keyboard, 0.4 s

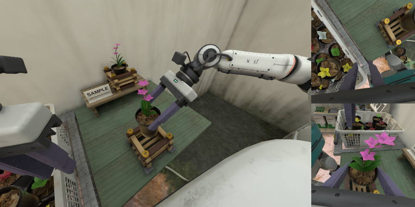R -28 284 239, -68 67 -29, -39 1 92, 87. L -211 256 67, -1 100 0, 97 1 22, 35. Base. Camera 1305, 0 68 73, 100 0 0

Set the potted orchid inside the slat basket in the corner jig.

R> d1 f39 s2 i1 x10
